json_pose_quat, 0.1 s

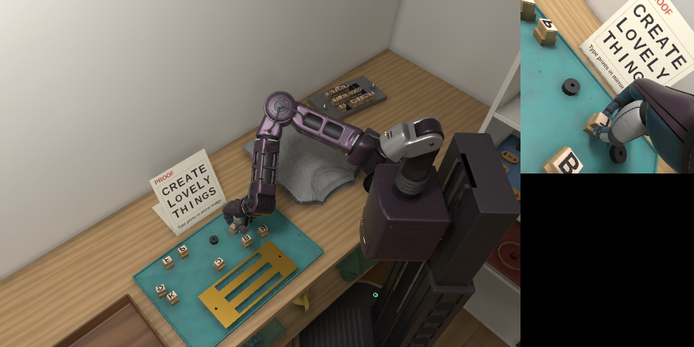R 482 -117 37, -1 0 -100, 83 -55 -1, 7, tips 13 24 105, 13 51 106, 5 37 61, -8 34 55, -18 33 50. Base. Camera 384 696 1246, 1 -65 -76, -100 -3 1
{"arm": {"position": [0.482, -0.117, 0.037], "rotation": [0.001, -0.881, -0.473, 0.005], "gripper": 0.007, "thumb": [0.013, 0.024, 0.105], "index": [0.013, 0.051, 0.106], "middle": [0.005, 0.037, 0.061], "ring": [-0.008, 0.034, 0.055], "little": [-0.018, 0.033, 0.050]}, "base": [0.000, 0.000, 0.000]}

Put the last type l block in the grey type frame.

{"arm": {"position": [0.482, -0.117, 0.047], "gripper": 0.000, "thumb": [0.014, 0.035, 0.102], "index": [0.015, 0.041, 0.103], "middle": [0.005, 0.037, 0.058], "ring": [-0.008, 0.034, 0.052], "little": [-0.017, 0.033, 0.048]}}
